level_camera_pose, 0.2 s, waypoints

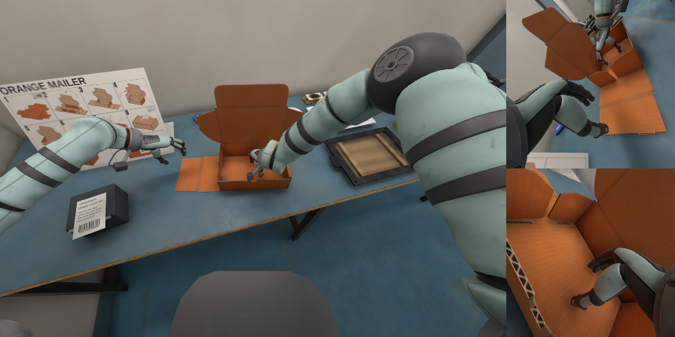R 14 539 371, 0 100 1, -38 -1 92, 59, tips 12 3 104, 18 75 105, 3 75 105. L -259 457 357, 12 99 8, -83 15 -53, 48, tips 13 -9 104, 18 -70 106, 4 -69 105. Base. Head 0 46. Camera 553, 0 83 56, 100 0 0
R503635343500600501462499592059t500500500i500500500m500500500 L435614339512599508417515447048t500500500i500500500m500500500 B500500500 E500500

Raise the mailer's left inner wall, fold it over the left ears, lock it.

R503638342500600500461500592069t504496501i499501501m500511502 L435614340512599508417515447048t500502500i499497500m500504498
